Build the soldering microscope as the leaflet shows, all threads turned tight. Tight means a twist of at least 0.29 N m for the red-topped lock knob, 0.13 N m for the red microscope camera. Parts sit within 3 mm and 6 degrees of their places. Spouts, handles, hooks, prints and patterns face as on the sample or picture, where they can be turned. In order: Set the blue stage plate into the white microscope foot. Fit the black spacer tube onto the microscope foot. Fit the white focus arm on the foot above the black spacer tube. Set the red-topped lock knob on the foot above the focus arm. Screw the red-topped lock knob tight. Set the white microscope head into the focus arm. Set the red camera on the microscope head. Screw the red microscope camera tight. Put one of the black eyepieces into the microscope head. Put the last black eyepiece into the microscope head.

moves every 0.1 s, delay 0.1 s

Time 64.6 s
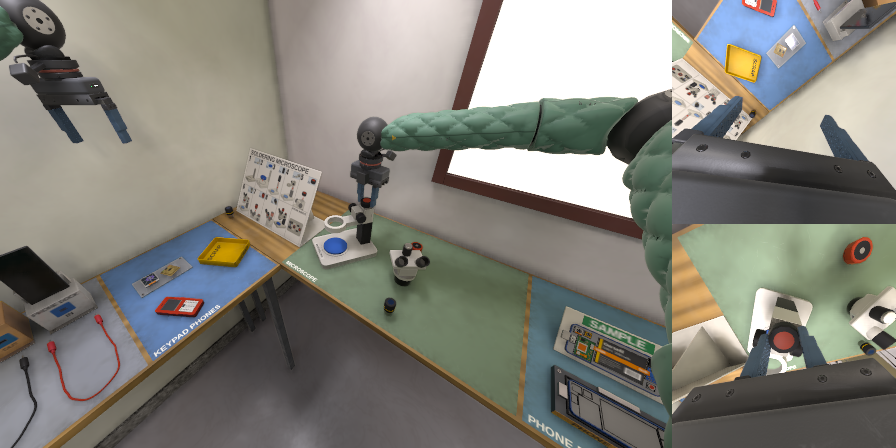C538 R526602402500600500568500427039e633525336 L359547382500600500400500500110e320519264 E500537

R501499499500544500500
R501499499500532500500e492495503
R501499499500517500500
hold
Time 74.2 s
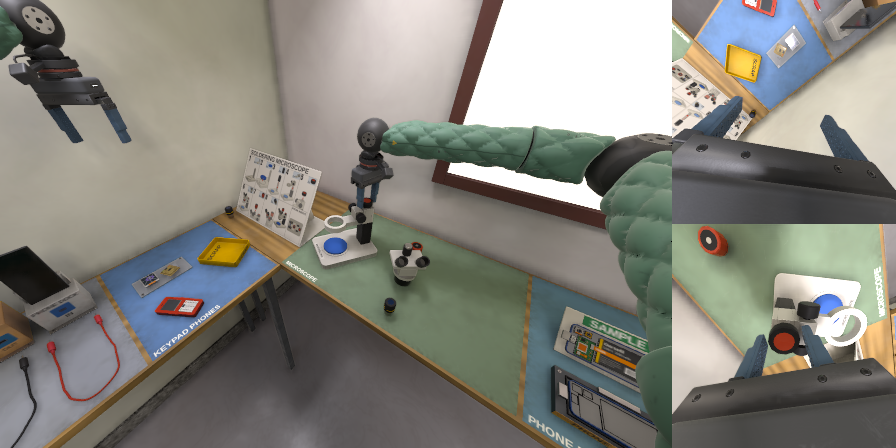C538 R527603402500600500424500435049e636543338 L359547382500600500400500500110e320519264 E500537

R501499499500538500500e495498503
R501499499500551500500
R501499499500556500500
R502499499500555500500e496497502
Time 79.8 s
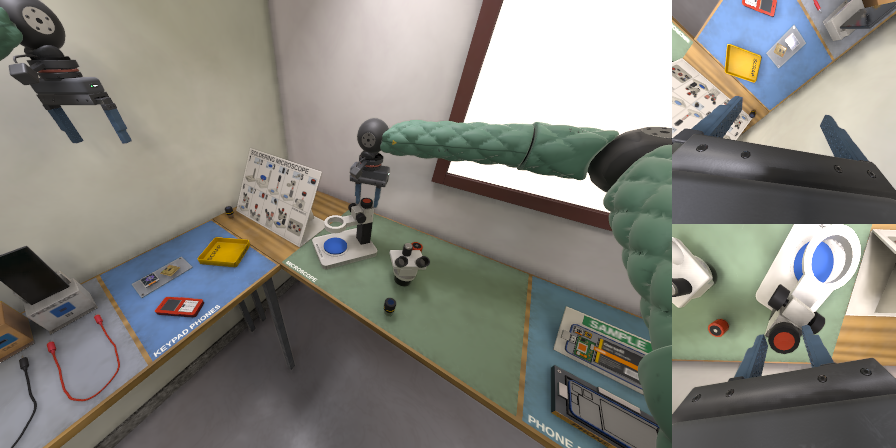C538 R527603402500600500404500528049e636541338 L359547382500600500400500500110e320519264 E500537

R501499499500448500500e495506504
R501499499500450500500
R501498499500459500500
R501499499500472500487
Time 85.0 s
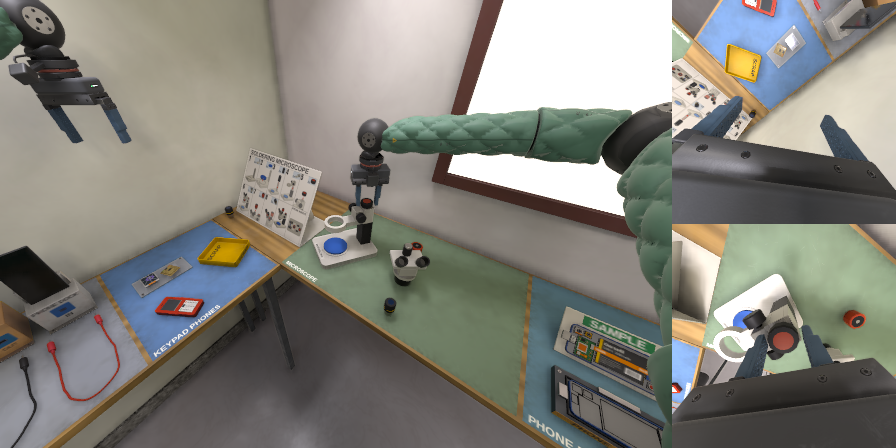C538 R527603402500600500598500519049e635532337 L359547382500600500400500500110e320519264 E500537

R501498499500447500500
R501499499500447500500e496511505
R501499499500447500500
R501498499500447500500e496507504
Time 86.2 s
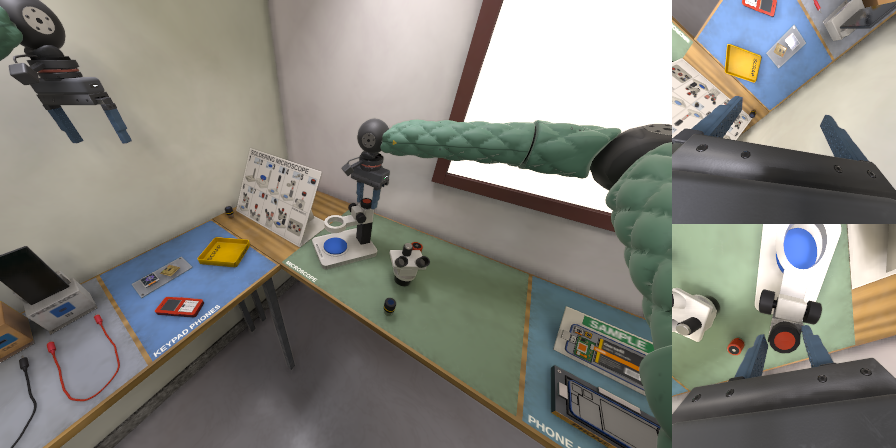C538 R527604402500600500425500566049e636540338 L359547382500600500400500500110e320519264 E500537

R501498498500537501500e494496503
R501498498500548500500
R501498498500552500500
R501498498500554500500
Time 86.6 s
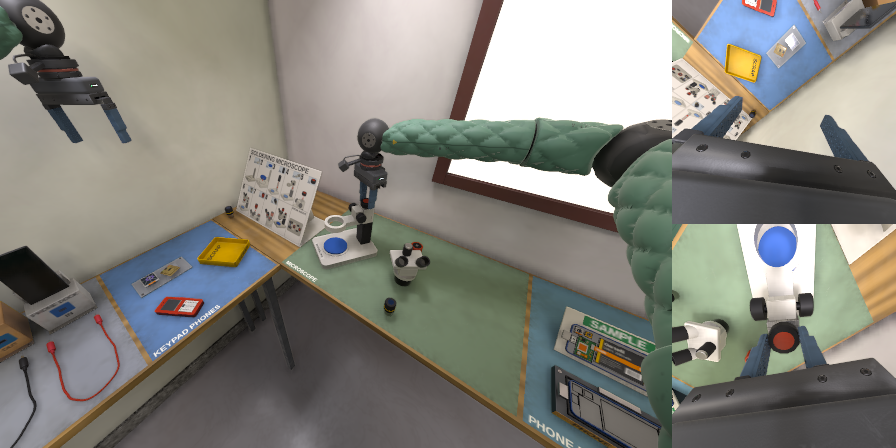C538 R527603402500600500453500588039e636538337 L359547382500600500400500500110e320519264 E500537

R501498499500555500500e494495503
R501498499500553500500
R501498499500554500500
R501498499500554500500e494496503
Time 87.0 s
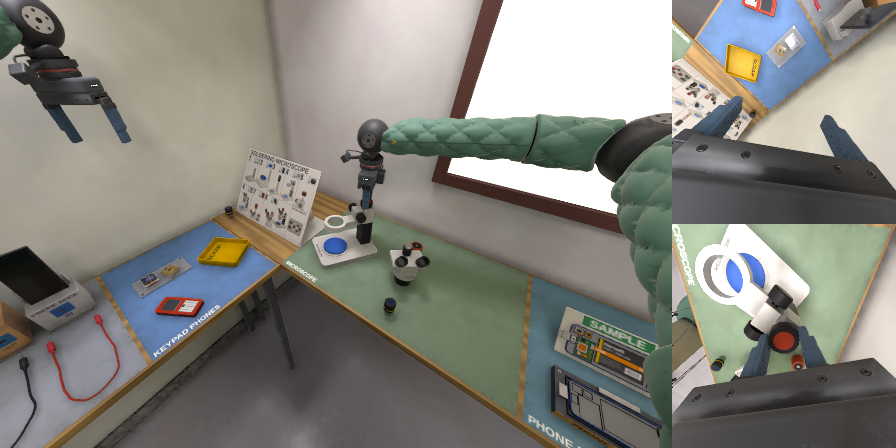C538 R527604402500600500540500592039e635535337 L359547382500600500400500500110e320519264 E500537

R501498499500553500500
R501499499500498500500
hold
hold
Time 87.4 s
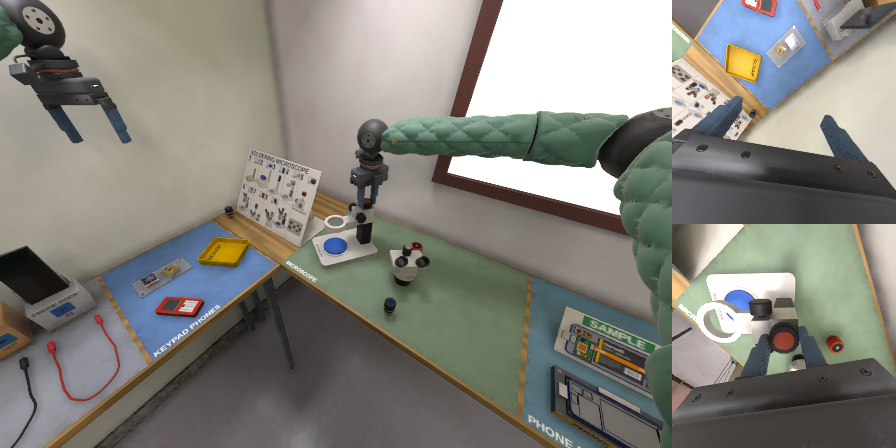C538 R527604402500600500579500561039e635534337 L359547382500600500400500500110e320519264 E500537

hold
hold
R501500499500500500505
R501502499500502500500
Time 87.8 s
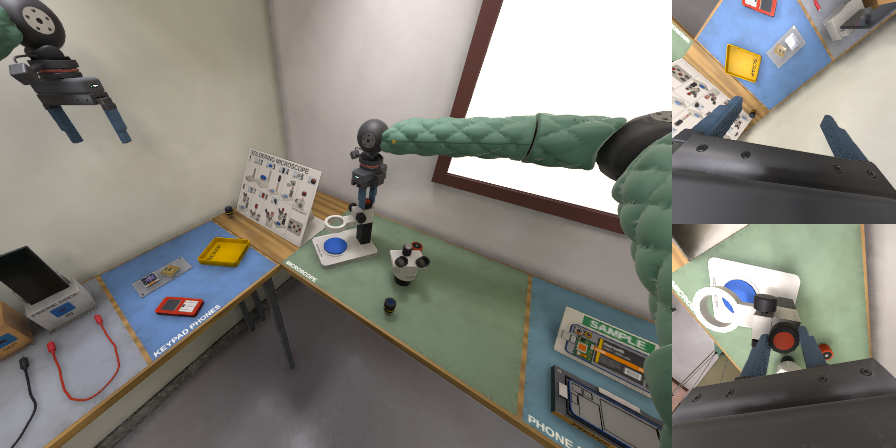C538 R527604402500600500573500569039e635535337 L359547382500600500400500500110e320519264 E500537

R501503499501503500500
R501504499501505501500
R501505499500509501500
R501505499500512500500
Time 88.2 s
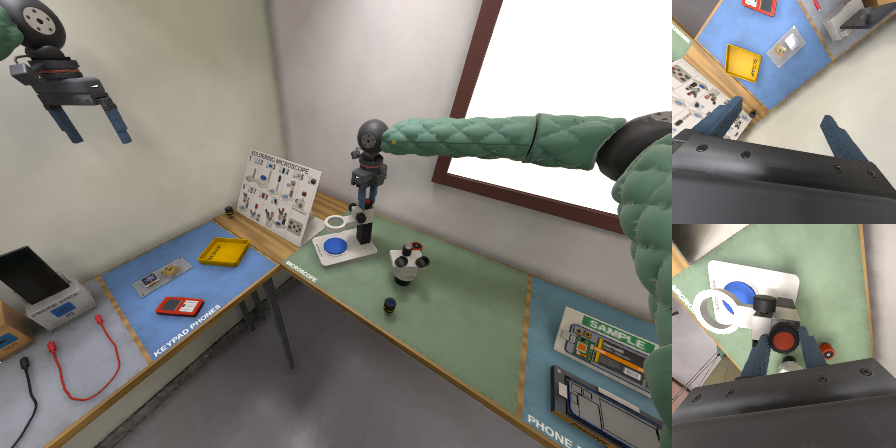C538 R527604403500600500576500565039e635535338 L359547382500600500400500500110e320519264 E500537

R501505499500511500500
R501505499500509500500e494501504
R501505499500507500500
R501505499500507500500
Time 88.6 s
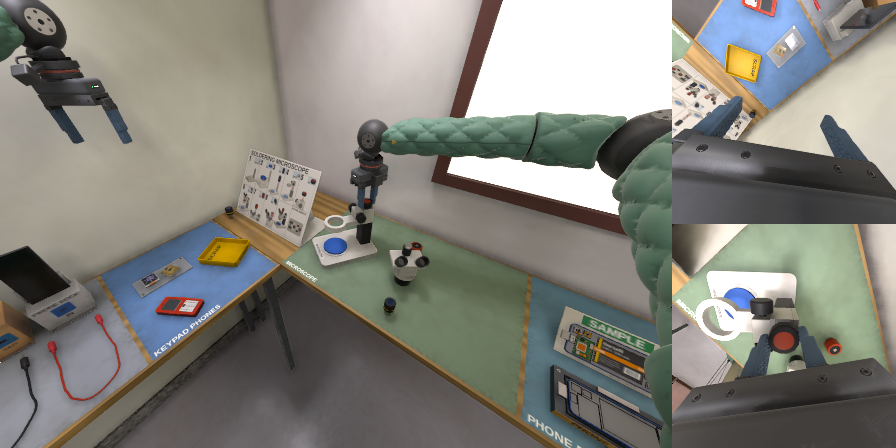C538 R527604403500600500583500556039e635534338 L359547383500600500400500500110e320519265 E500537

R501505499500507500500
R501505499500507500500
R501505499500507500500
R501505499500507500500
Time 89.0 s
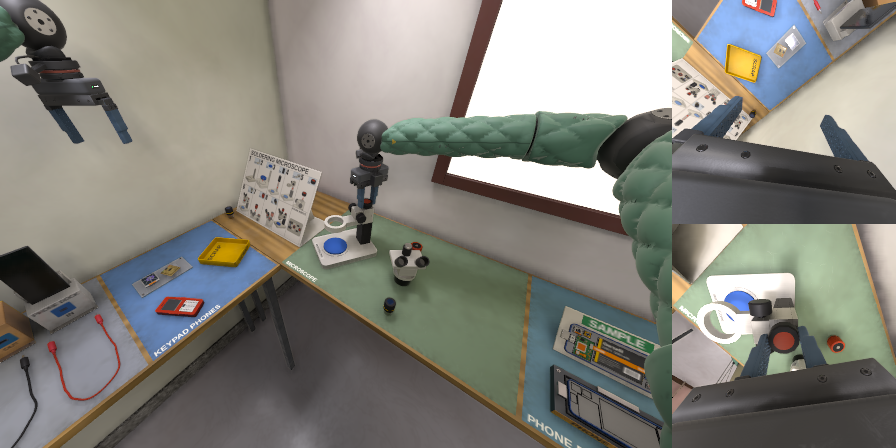C538 R526604403500600500586500551039e635534338 L359547383500600500400500500110e320519265 E500537

R501499499500500500500
hold
hold
hold
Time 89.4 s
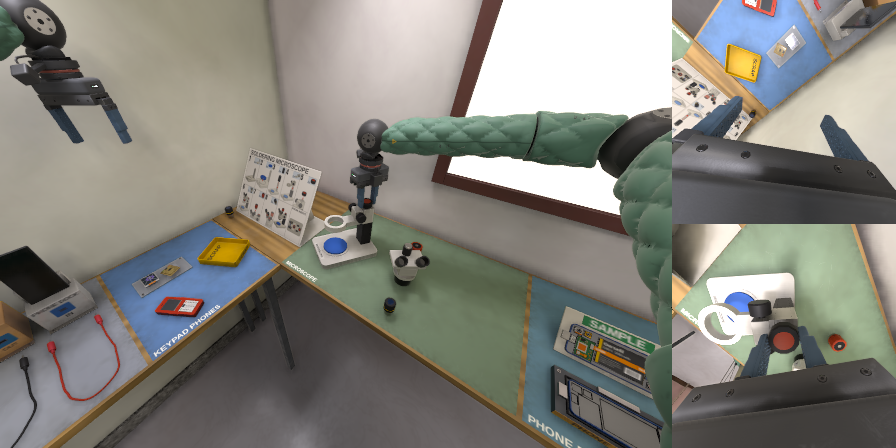C538 R527604402500600500587500549039e635533337 L359547382500600500400500500110e320518264 E500537

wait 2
R501501499500500500500
R501503499500501500500
R501504499500504500500
R501504499500508500500
R501504499500511500500
R501504499500511500500
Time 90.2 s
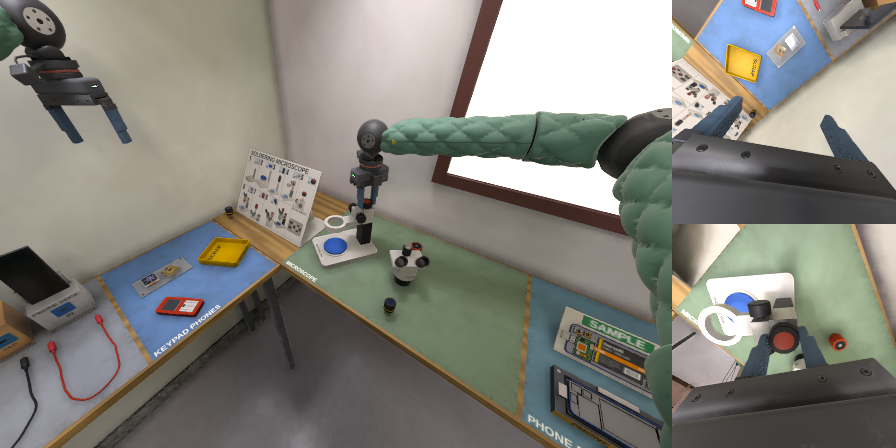C538 R527604403500600500588500547039e635534338 L359547382500600500400500500110e320519264 E500537

R501504499500509500500
hold
hold
R501501499
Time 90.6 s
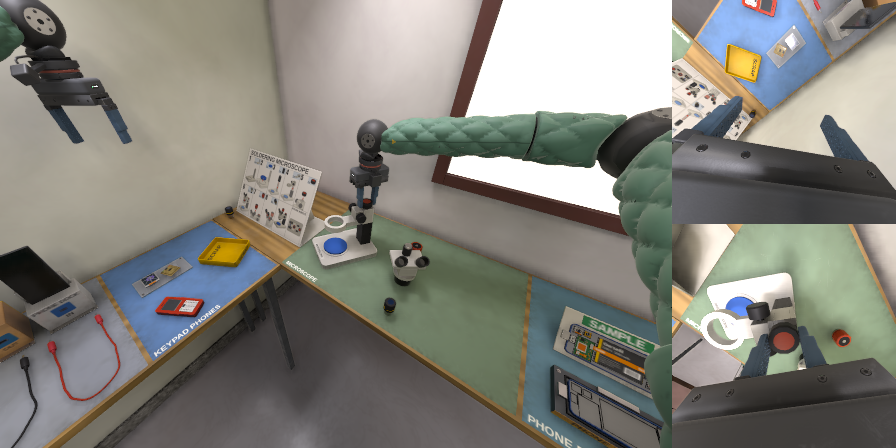C538 R527604403500600500591500541039e635533338 L359547383500600500400500500110e320519264 E500537

R501499499500503500514
hold
hold
hold
R501498498
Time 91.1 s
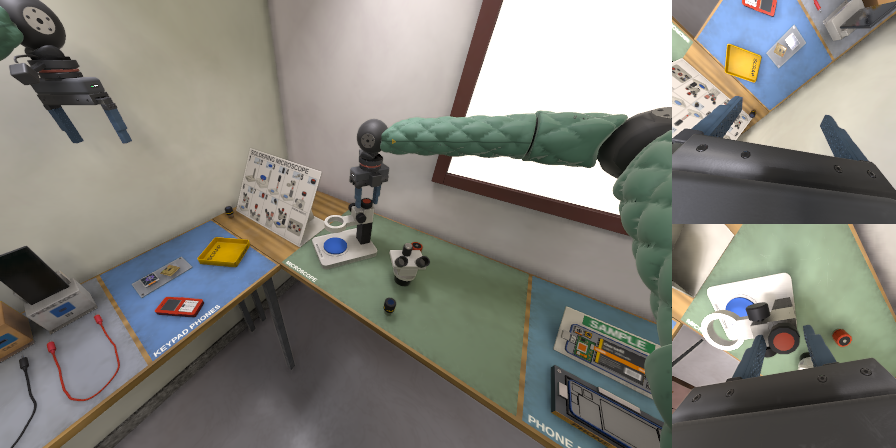C538 R526604402500600500592500540053e635533337 L359547382500600500400500500110e320518264 E500537

R501495498
R502491499
R502484499500498501500
R502479497500494501500
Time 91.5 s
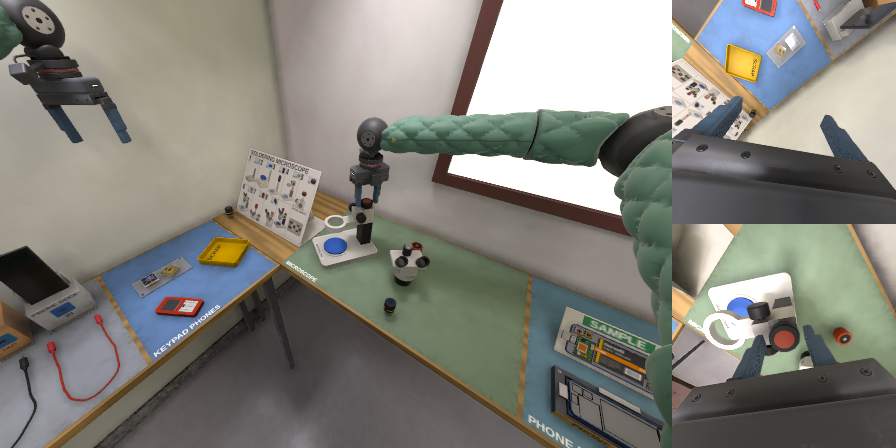C538 R526603402500600500592500538053e635533337 L359547382500600500400500500110e320519264 E500537

R505479492500486500500
R509482486500478500540e504495496
R512488483500473500540
R513492483500470500540
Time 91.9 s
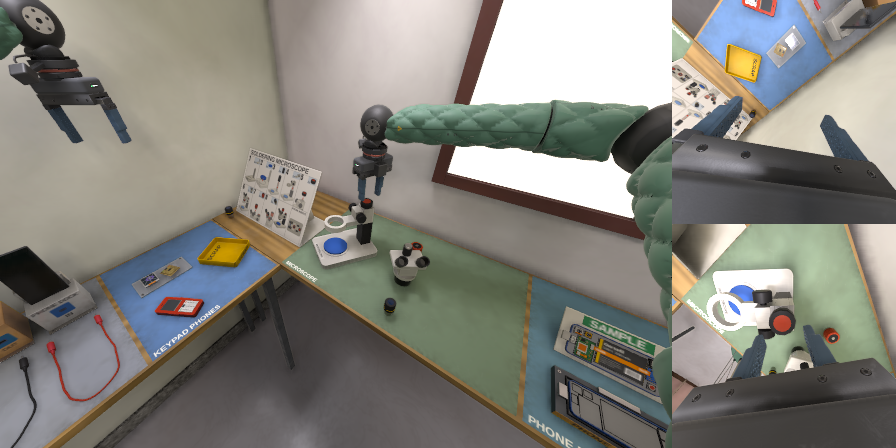C538 R528594399500600500583500556053e638530334 L359547382500600500400500500110e320519264 E500537

R513497484500470500540
R512498485500470500525
R512498484500470500500 L501499499
R512499482500471500500e509505494
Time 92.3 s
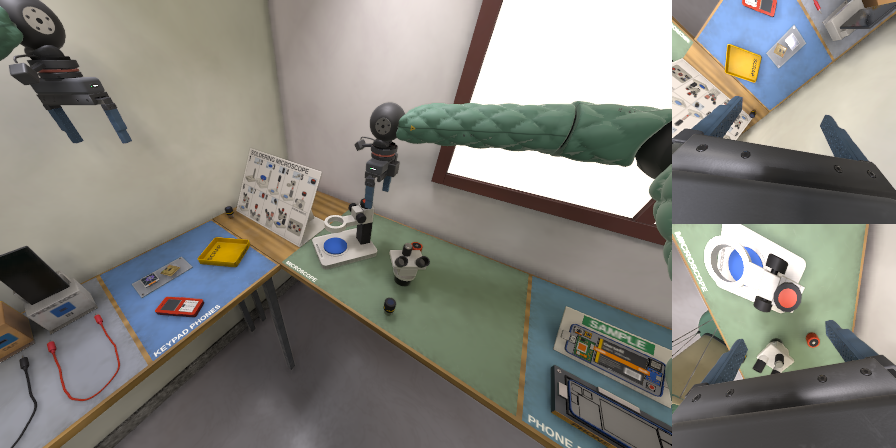C538 R534592393500600500550500587110e644531330 L359547382500600500400500500110e320519264 E500537

R514500481500471500500e511504492
R515500479500470500500
R515501479500471500500
R516502479500470500500
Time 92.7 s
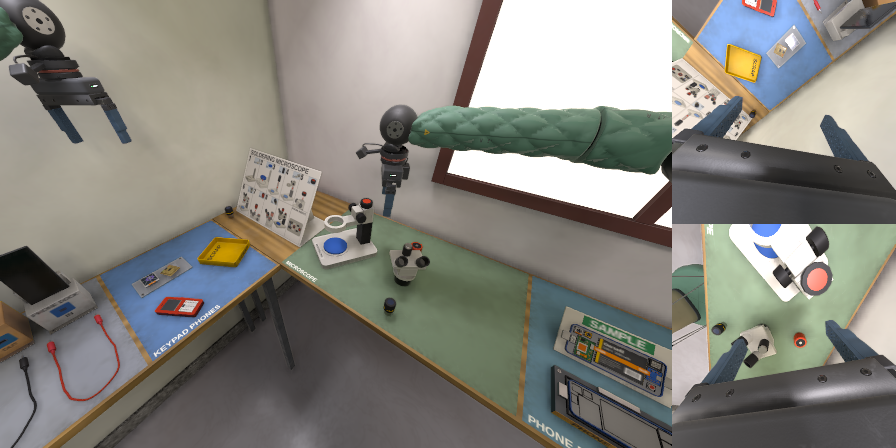C538 R539593385500600501508499600110e651533325 L359547382500600500400500500110e320519264 E500537

R515503480499470500500
R515504480499470500500e511507491
R513504481500470500500
R512503483500471500500
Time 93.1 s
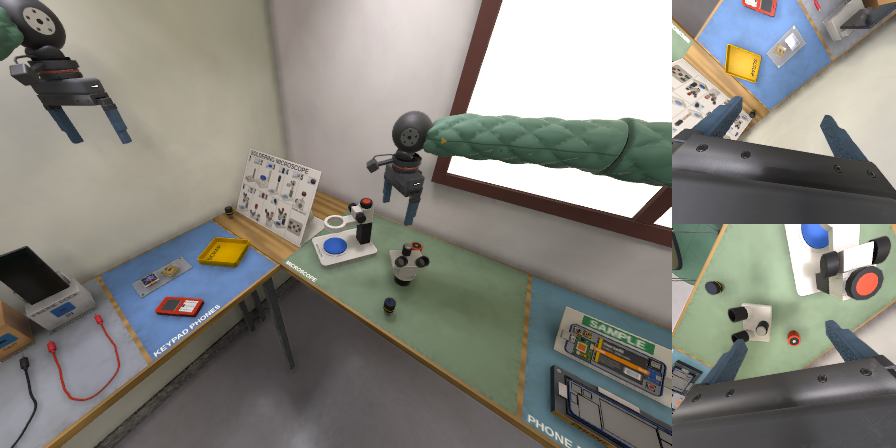C538 R545595377500600500462500593110e658536319 L358547382500600500400500500110e320519264 E500537

R512505483500470500500
R512506485500470500500
R511508485500471500500e507507493
R511511484500470500500e508507492
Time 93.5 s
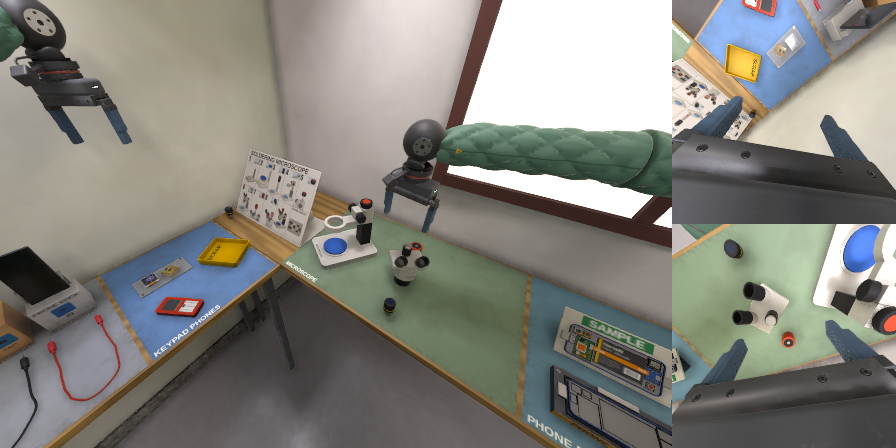C538 R550597370500600501426500567110e664540314 L358548383500600500400500500110e320519264 E500537

R511514486500470500500
R510518487499471500500
R506519491500474500500
R503518495500477500500
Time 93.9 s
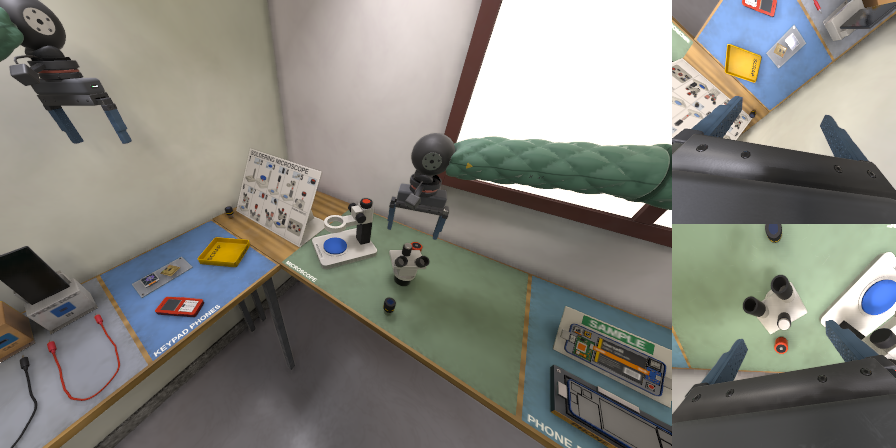C538 R554603365500600500404500529110e669544310 L358547383500600500400500500110e320519264 E500537

R502513498500483500500
R501509499500488500500e496503505
R501505499500494500500
R501501499500497500500
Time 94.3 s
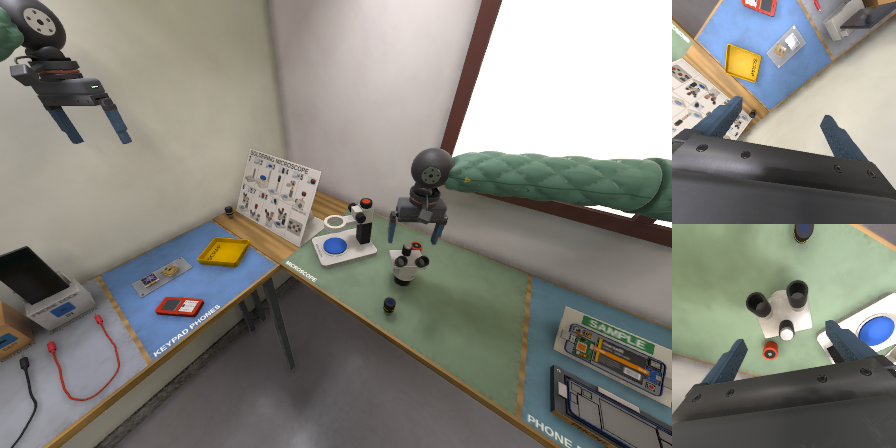C538 R555610363500600500400500501110e669547309 L358548383500600500400500500110e320519264 E500537

hold
R501499499
hold
hold
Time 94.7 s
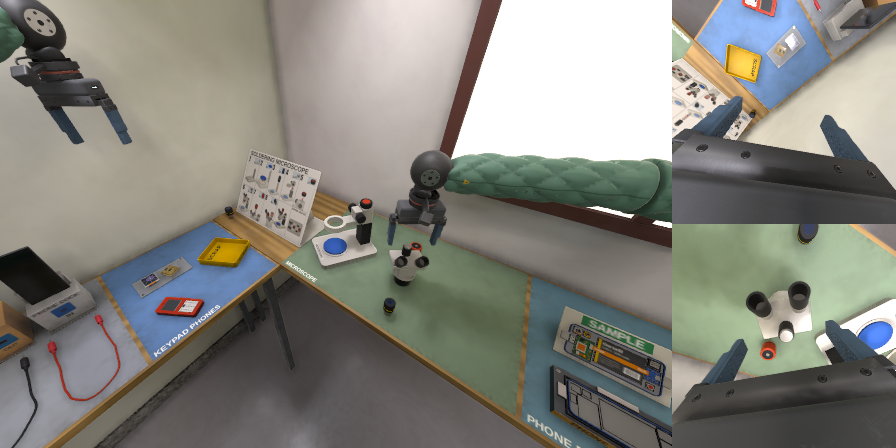C538 R555611364500600500400500499110e669547310 L358548383500600500400500500110e320519264 E500537

hold
R501501498500501500500
R500504498501502500500
R500510498
R500515499500501500500
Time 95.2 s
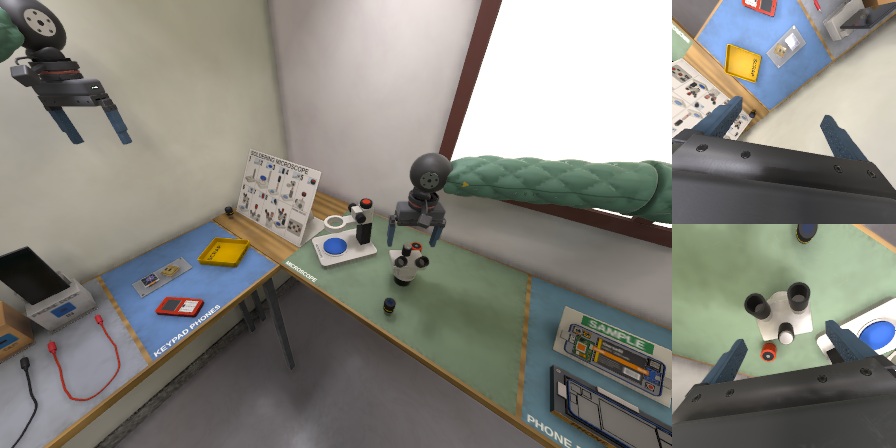C538 R555612363500600500400500500110e669548310 L358548383500600500400500500110e320519264 E500537

R501520499
R501522499
R501522499
R501520499
